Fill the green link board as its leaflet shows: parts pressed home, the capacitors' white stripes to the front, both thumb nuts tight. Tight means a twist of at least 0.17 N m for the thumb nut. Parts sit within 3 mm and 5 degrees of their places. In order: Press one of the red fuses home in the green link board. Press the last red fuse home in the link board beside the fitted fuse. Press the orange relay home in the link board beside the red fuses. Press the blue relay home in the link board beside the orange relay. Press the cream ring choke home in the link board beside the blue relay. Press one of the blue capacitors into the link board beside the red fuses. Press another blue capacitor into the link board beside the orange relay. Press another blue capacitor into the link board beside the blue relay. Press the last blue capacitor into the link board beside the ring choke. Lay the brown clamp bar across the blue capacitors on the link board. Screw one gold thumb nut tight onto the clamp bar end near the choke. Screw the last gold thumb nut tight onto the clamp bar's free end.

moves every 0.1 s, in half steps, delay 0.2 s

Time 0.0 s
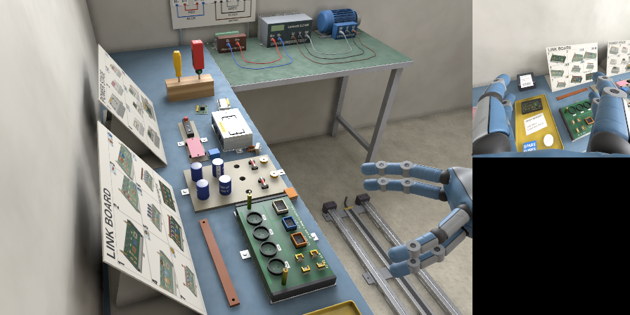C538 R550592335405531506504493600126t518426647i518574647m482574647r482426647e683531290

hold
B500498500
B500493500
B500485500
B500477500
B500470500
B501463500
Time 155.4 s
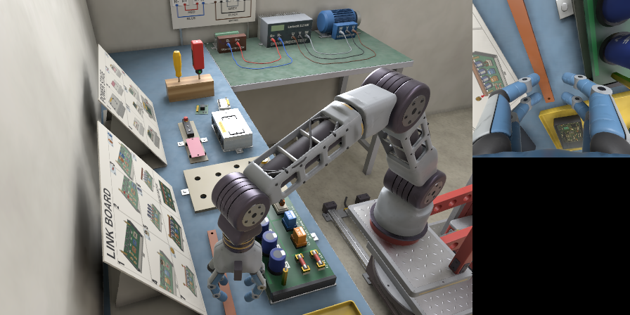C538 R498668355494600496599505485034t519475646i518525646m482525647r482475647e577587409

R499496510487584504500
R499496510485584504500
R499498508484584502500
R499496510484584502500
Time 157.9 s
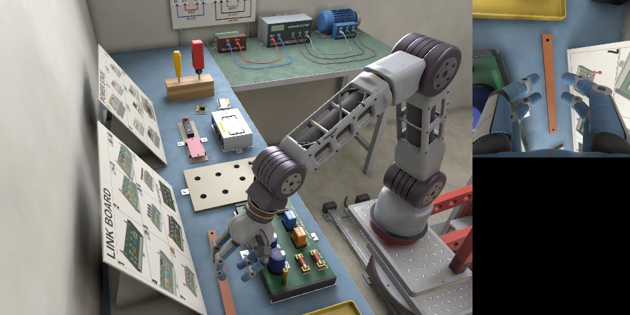C538 R496664363464591478410460482034t519475646i518525646m482525647r482475647e593575423

R481524487523500465500
R478528487523500463500
R481528489521500464500
R487534494515500476500
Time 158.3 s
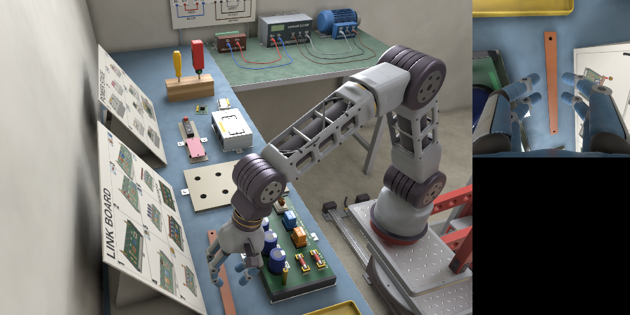C538 R493669362484598491404482478034t519475646i518525646m482525647r482475647e579584413

R493538495508500487500
R498524498
R500512500500500498500
hold
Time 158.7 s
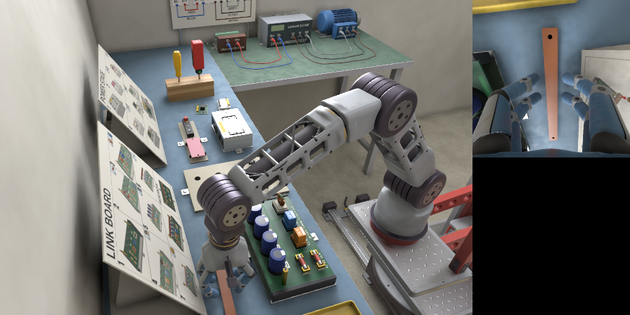C538 R491675361499600500403499477034t519475646i518525646m482525647r482475647e570592408

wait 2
Rt500503500i500497500m500497500r500504500
Rt500506500i500493500m500495500r500505500
Rt500509500i500495500m500495500r500506500
Rt500504500i500495500m500495500r500506500
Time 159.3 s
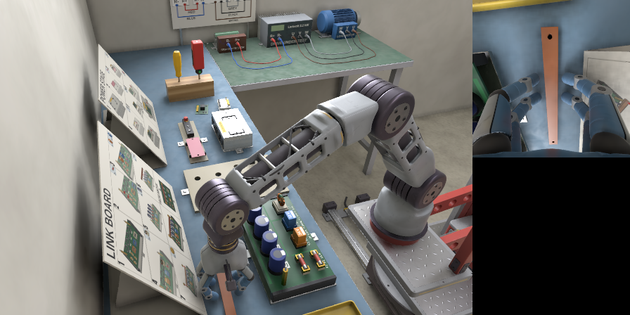C538 R491676361499600500403499477031t519477646i518524646m482523647r482476647e570592408

Rt500504500i500495500m500495500r500506500
Rt500503499i500495498m500495498r500505498
Rt500512495i500484493m500484493r500516493
Rt500519491i500473487m500473487r500527486
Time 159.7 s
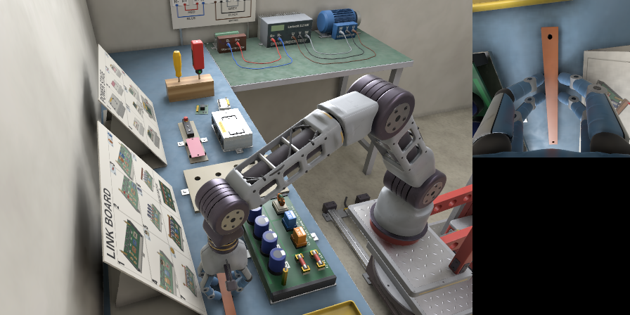C538 R491676361499600500403499477020t519482646i518518647m482519647r482482647e570592408

R500488500t500521490i500471485m500471485r500530484
R500468500t500519491i500473487m500474487r500526487
R504442503t500513494i500478489m500478489r500524488
R513410508t500514493i500477488m500477488r500525487
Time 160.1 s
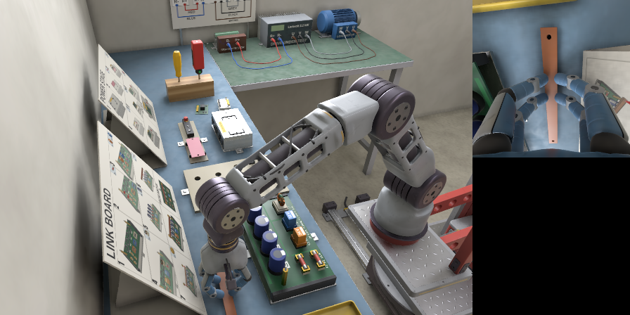C538 R491675361500600500403499477007t519489644i518512644m482513644r482487645e570591409

R535404523500498500500t500515493i500476487m500476487r500526486
R563416541502494500500
R586442554502494498500
R597464561500494498500
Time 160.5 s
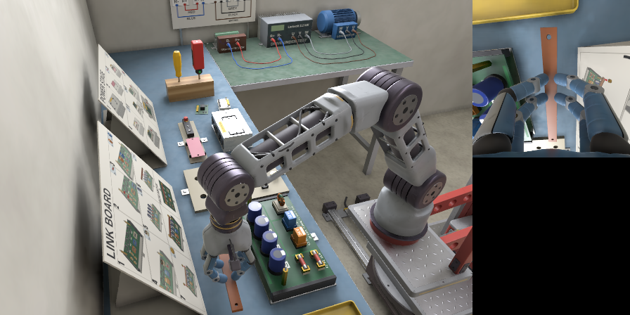C538 R495660363499600499403499477007t519489644i518512644m482512644r482486645e575587411

R589482556500494498500
R569488543
R541494526
R519496513500498500500
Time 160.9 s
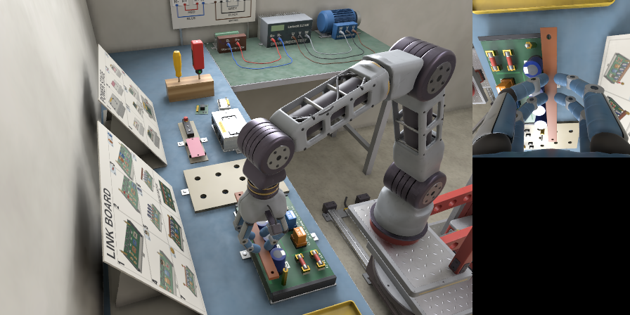C538 R514651375499600500404499472007t519489644i518512644m482512644r482486645e595574424

Rt500518491i500481490m500478489r500508496
Rt500516492i500485493m500481491r500504499
Rt500514493i500487494m500484493r500502500
R500502500t501513494i500490495m500487494r500500501
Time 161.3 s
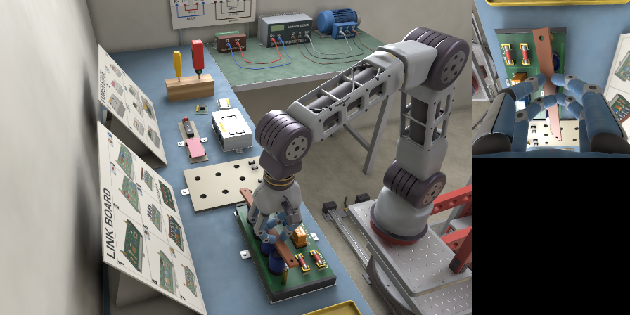C538 R518651377499600500405499470007t518485646i518508643m482511644r482501638e598573425

R502506500502500498500t501511495i500492496m500488495r500499501
R504510501502498500500m500489495
R504514501504498501500i500493496r500499500
R504516501i500493497m500490496
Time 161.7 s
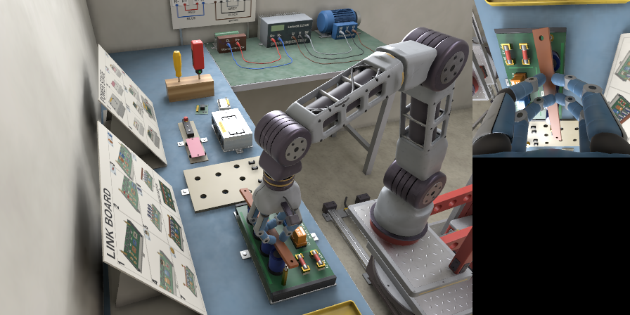C538 R518651377499600500405500470008t518485646i518508643m482511644r482499640e598574425

hold
R500504500500502500500t500512495i500491496m500487495r500503499
Ri500496498r500502499
Rt500509496i500499500m500487494r500501500
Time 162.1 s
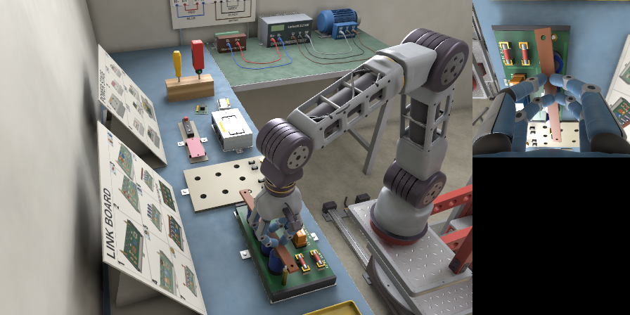C538 R519654377499600502405500468000t518487645i518503641m482513645r482498640e597574425

Rt500507497i500503502m500490495r500498501
Rt500506497i500505502m500492496r500496502
Rt500499499i500512504m500500499r500489504
Rt500492501i500519505m500509501r500481505
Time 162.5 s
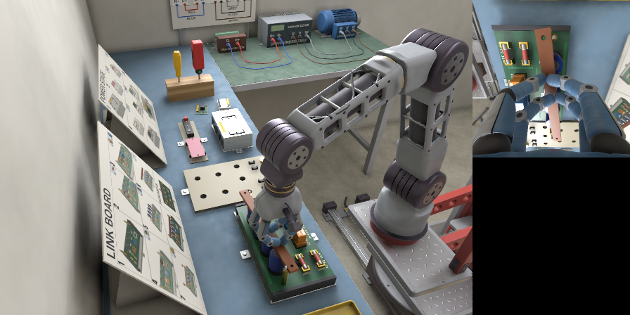C538 R519654377499600502405500468000t518486645i518501640m482513645r482499640e597574424

Rt500489502i500519505m500512502r500480505
Rm500511502
Ri500506501
Rt500499500
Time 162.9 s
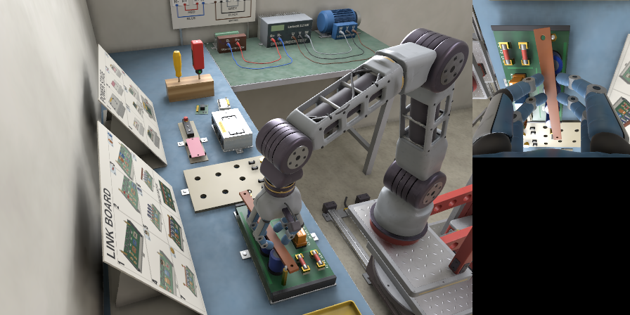C538 R519654377499600502405500468024t518479646i518519646m482519646r482482646e597574424

hold
hold
hold
R498502512498492500500
R495506522496486499500
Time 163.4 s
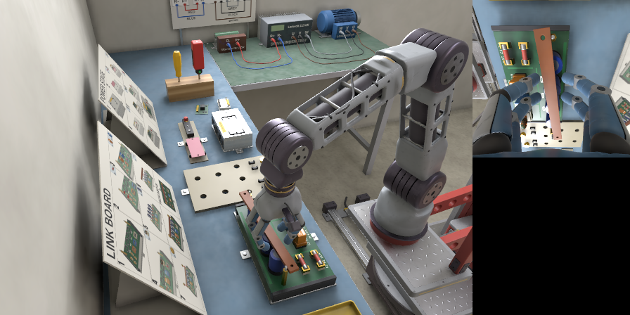C538 R519654377499600502405500469034t518475647i518525647m482525647r482475647e597574424

R495512522496486499500
R496516514498492500500
R499512508498496500500
hold
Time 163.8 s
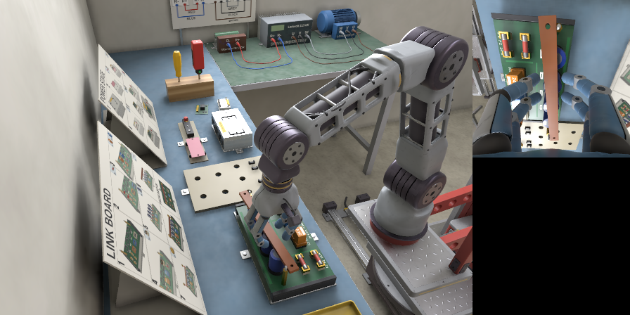C538 R518656381499600500408499461034t518475647i518525647m482525647r482475647e598573426

hold
R500500498
hold
hold
Rt500502500i500498500m500498500r500503500
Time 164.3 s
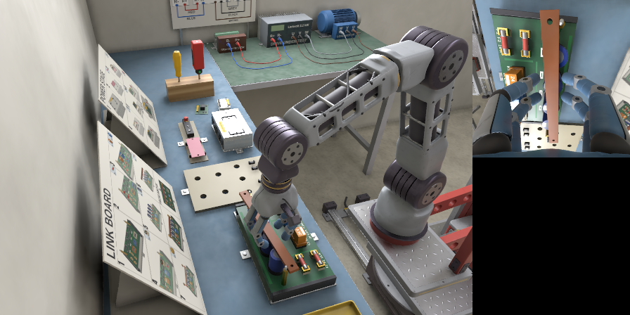C538 R518657381499600499408499460034t518475647i518525647m482525647r482475647e598573426

Rt500506500i500495500m500495500r500506500
Ri500495500
Rt500506500i500495500m500495500r500506500
Rt500505500i500495500m500495500r500506500
Ri500495500m500495500
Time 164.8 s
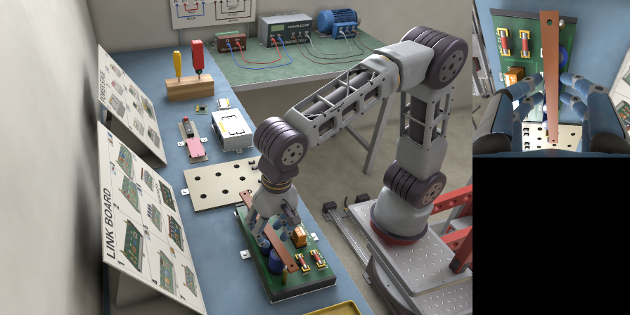C538 R518657381499600500408499460024t518481647i518520647m482521647r482480647e598573426

Rt500508497i500489496m500489496r500511496
Rt500516492i500477489m500478490r500522489
R500498500t500519491i500474487m500474488r500526487
R500488500m500475488
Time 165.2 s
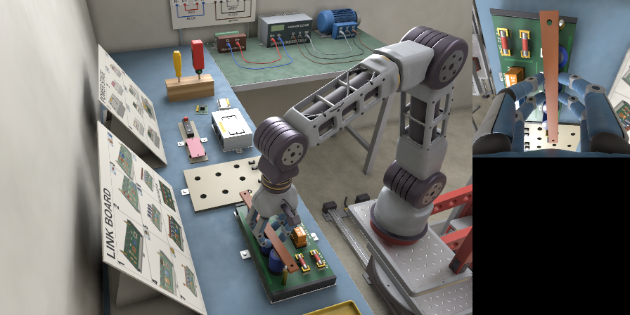C538 R518657381499600500408499460017t518484646i518517646m482517646r482484646e598573426

R500478500t500520490i500471485m500471485r500528485
R498478500500502500500i500470485r500529485
R498482500502508500500t500521489i500470484r500529484
R496488499502516500500t500521490m500471485
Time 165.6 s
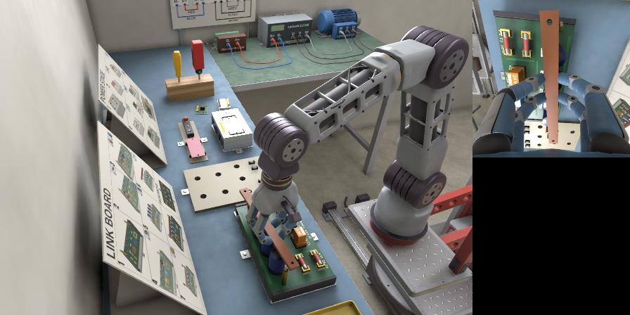C538 R518654381499600499408499460016t518485646i518517646m482517646r482485646e598573427

R496492499500520500500
hold
R500498500500506500500
hold
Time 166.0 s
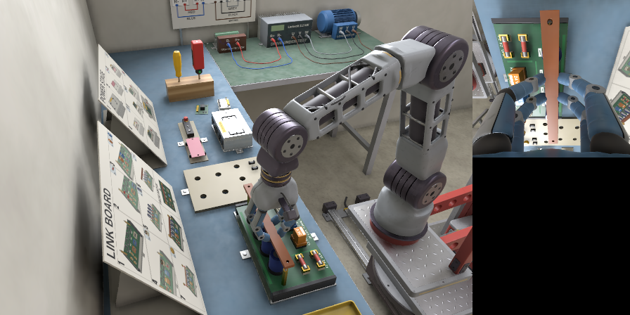C538 R517652381499600500404499470016t518485646i518517646m482517646r482485646e598573427

hold
hold
R500504500497498504500
R500508500497498508500
R502514500
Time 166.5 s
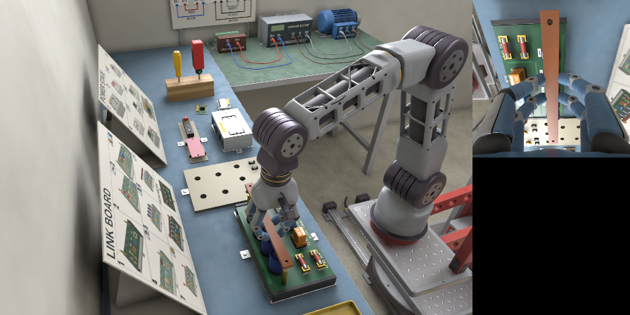C538 R517652381499600500404499472016t518485646i518517646m482517646r482485646e598573427

R502518498499500504500
R500520500
R500518500
hold
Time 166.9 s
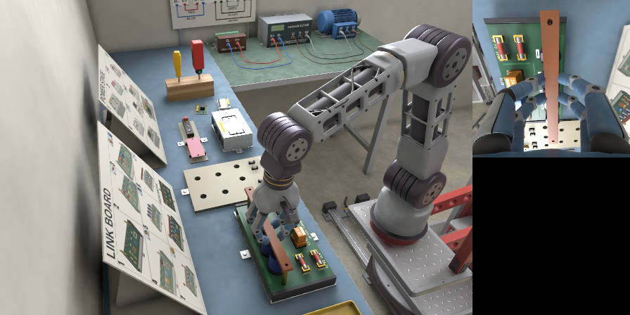C538 R517655381495600499404495471016t518485646i518517646m482517646r482485646e600573427

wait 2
R500500500t500516493i500476489m500477490r500522490
Rt500505498i500491497m500492497r500508497
Rt500499500i500500501m500500501r500500501
Ri500501500m500501500r500499500
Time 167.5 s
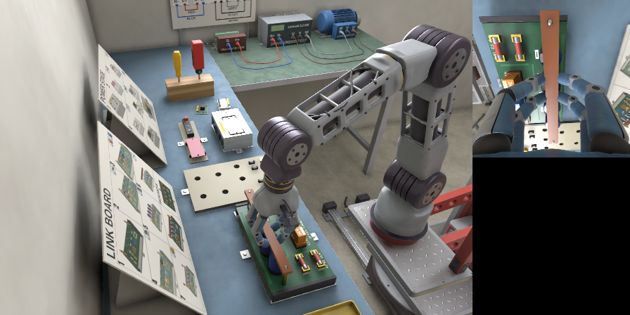C538 R517657381495600498404495471016t518485646i518517646m482517646r482485646e599573427

hold
Rt500500499i500500499m500500499r500500499
Rt500497499i500502499m500502499r500498499
Rt500494500i500505500m500505500r500494500
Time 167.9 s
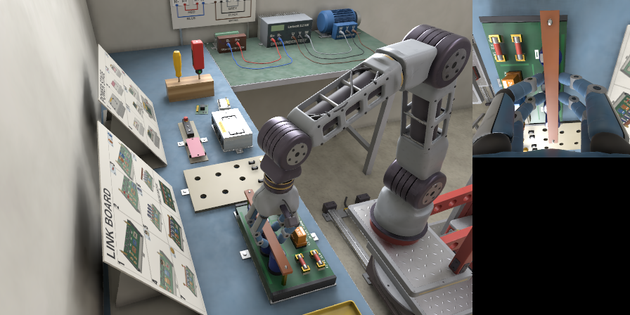C538 R517657381495600499404495471021t518483646i518519647m482519646r482483646e599573427

Rm500505500r500494500
Rm500503501
Ri500501500
hold
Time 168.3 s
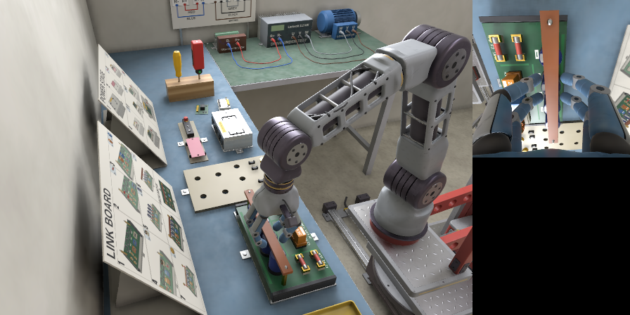C538 R517657381495600499404495471030t518477646i518523646m482524646r482478646e599573427

Rm500499500
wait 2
R500480502t500498501i500501500m500501500r500499501
R501460508500496500500
R508452527499490504500i500501500r500499500
R515464552501484508500
R523486584504474515500
